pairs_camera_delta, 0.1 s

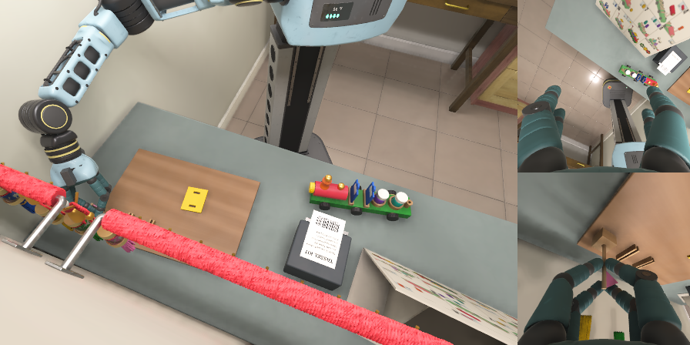R -371 86 642, 17 88 45, 92 -30 24, 1, tips 19 -8 131, 19 9 131, -19 7 131, -19 -6 131. L 516 -136 331, -3 51 86, -97 19 -14, 112, tips 19 66 131, 19 -66 131, -19 -66 131, -19 66 131. Base. Camera 1463, 3 -51 -86

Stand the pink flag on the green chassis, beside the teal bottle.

R: position x=-1 y=-4 z=-3 grip=-1 thumb thumb_x=+0 thumb_y=+5 thumb_z=-2 index index_x=+0 index_y=-8 index_z=-3 middle middle_x=+0 middle_y=-6 middle_z=-2 ring ring_x=+0 ring_y=+7 ring_z=-3 | L: position x=+0 y=+0 z=+0 | base forward=+0 left=+0 turn_left=+0.0
